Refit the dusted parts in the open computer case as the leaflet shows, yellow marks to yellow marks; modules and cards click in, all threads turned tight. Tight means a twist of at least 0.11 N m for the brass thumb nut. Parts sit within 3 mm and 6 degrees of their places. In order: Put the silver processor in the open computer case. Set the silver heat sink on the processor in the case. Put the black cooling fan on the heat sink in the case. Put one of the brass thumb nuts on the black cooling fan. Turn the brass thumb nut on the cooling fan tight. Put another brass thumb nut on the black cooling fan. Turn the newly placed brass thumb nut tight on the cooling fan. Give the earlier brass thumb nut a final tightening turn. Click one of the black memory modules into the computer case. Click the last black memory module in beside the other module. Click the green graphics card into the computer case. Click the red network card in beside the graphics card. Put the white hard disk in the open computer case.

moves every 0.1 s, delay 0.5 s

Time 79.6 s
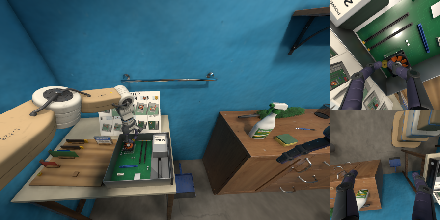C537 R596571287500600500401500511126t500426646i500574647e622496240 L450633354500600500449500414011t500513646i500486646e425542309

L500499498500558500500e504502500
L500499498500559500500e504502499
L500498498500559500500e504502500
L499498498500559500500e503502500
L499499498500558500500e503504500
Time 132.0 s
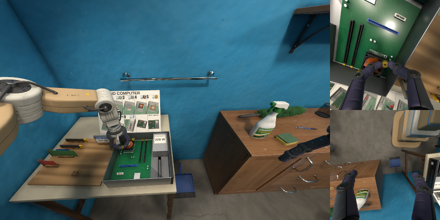C537 R596569287500600500401500511126t500426646i500574647e621495240 L438631341500600500407500463011t500514646i500487647e405535306

L500498499500559500500
L500498499500559500500e503500501
L500498499500561500500e503500501
L500498499501560500500e500502500
L500498499501561500500e500502500
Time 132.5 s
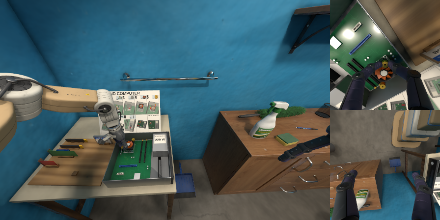C537 R596569287500600500401500511126t500426646i500574647e621495240 L438632340500600500424500565011t500514646i500487647e406533306

L500498499500560500500e501500501
L500498499500560500500e502500501
L500498499501560500500
L500498499501561500500e501501501
L500498499500560500500
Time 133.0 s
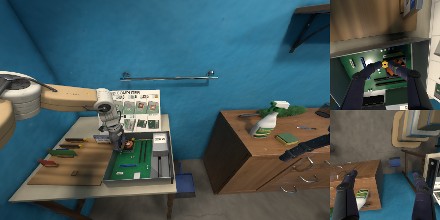C537 R596568287500600500401500511126t500426646i500574647e621495239 L438630340500600500520500598011t500514646i500487647e406531306

L500498499500559500500e503502501
L500498499501561500500
L500498498501558500500
L500498499500549500500
L500498499500535500500
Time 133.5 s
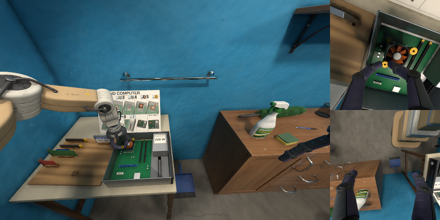C537 R596569288500600500401500511126t500426646i500574647e621496240 L438632341500600500596500529011t500514646i500487647e406533306

L500498499500519500500
hold
L499498499500501500500
hold
hold
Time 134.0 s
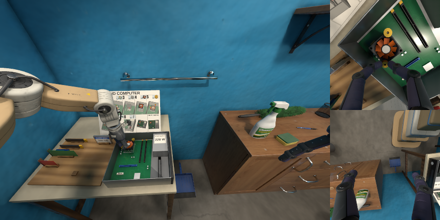C537 R596569287500600500401500511126t500426646i500574647e621495239 L438632341500600500578500438011t500514646i500487647e408530306

L500498498500502500500t500493497i500512495
L500498498500503500500t500497499i500504498
L500498499500501500500t500501500i500499500
L499498499500496500500t500503500i500497500
L499498499500485500500t500505500i500496500
L499499499500474500500t500505500i500495500
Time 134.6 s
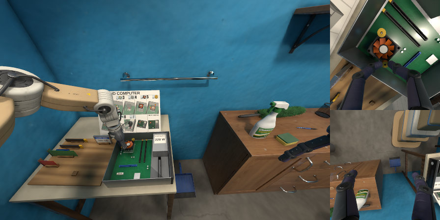C537 R596569287500600500401500511126t500426646i500574647e621495239 L438632341500600500571500429011t500514646i500487647e408529306

L499499499500459500500t500503500i500497500
L500499498500447500500i500499499
L500499498500442500500
L499499499500440500500
L499499499500440500500
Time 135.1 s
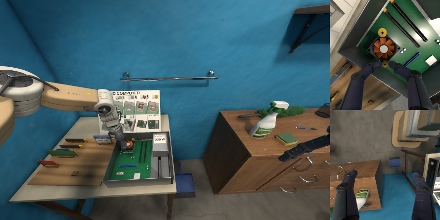C537 R596569287500600500401500511126t500426646i500574647e621495240 L438631341500600500575500434017t500517646i500484647e408530306

L500499499500440500500
L499499499500440500500
L499499499500440500500
L500499498500441500500e501504501
L500499498500440500500
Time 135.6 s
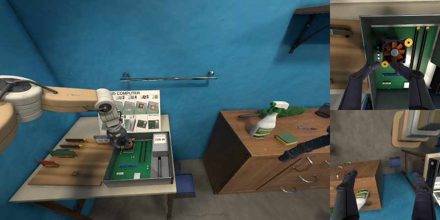C537 R596569287500600500401500511126t500426646i500574647e621495240 L438631341500600500598500518022t500520646i500481646e405535306

L500498499500440500500e503499501
L499498499500439500500
L500498499500439500500e504497502
L499500498500439500500
L500499499500440500500e504498502
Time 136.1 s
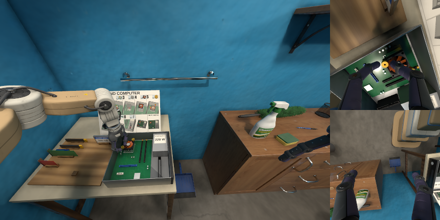C537 R596568287500600500401500511126t500426646i500574647e621495239 L438631340500600500531500595022t500520646i500481646e404539305

L499499499500440499500
L500498499500441499500e502498502
L499499498500439500500
L500498499500440500500e503500501
L499499499500442500500e503501502
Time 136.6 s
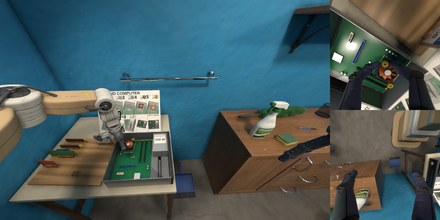C537 R596569287500600500401500511126t500426646i500574647e621495240 L438631341500600500430500572022t500520646i500481646e404540305

L499499499500452499500e502498502
L499498499500464499500
L499499498500480500500
hold
hold
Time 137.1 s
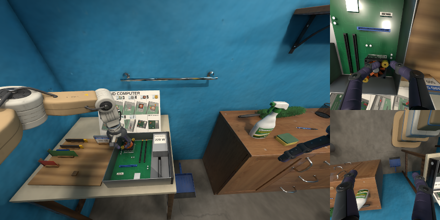C537 R596569287500600500401500511126t500426646i500574647e621495240 L438631340500600500404500474022t500520646i500481646e404540305

hold
Lt500495500i500504500
hold
L500499499t500495500i500504500
Lt500495500i500504500
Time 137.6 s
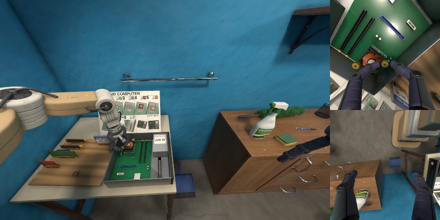C537 R596570288500600500401500511126t500426646i500574647e622496240 L438632341500600500431500427022t500520646i500481646e404541305

Lt500499500i500505500
Lt500498499i500501499
Lt500489495i500514494
Lt500479490i500527486
Lt500474486i500534479
Li500534480
hold
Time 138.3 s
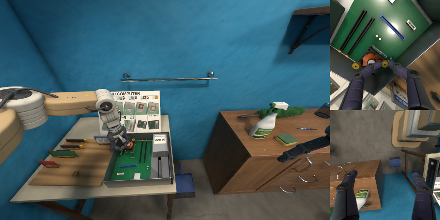C537 R596570288500600500401500511126t500426646i500574647e622496240 L438632341500600500431500428011t500514646i500486646e404541305

hold
L500498499500513500500
L500498499500526500500
L500498499500532500500
L500498499500532500500
L500498499500533500500
L500498499500532500500
L500498499500532500500
L500498499500532500500e504493502
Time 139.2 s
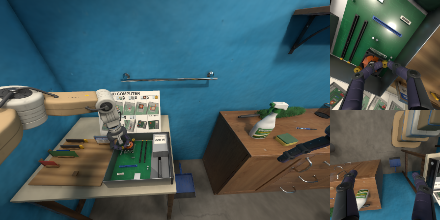C537 R596570288500600500401500511126t500426646i500574647e622496240 L438633341500600500416500446009t500513645i500487646e404540306

L500498499500532500500
L500498499500532500500
L500498499500532500500
L500498499500532500500
L500498498500533500500
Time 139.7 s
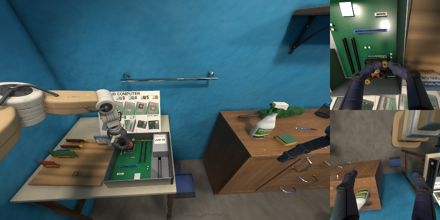C537 R596570287500600500401500511126t500426646i500574647e622496240 L438633341500600500400500501009t500513645i500487646e405538306

L500498499500533500500
L500498499500532500500
L500498499501532500500
L500498498501532500500e500503500
L500498498500532500500
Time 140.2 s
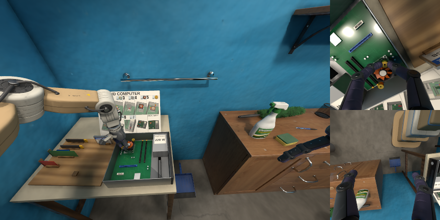C537 R596569287500600500401500511126t500426646i500574647e622496240 L438632341500600500417500556009t500513645i500487646e406535306

L500498499500533500500
L500498499500533500500
L500498498500532500500e499502501
L500498498500532500500
L499498499500533500500
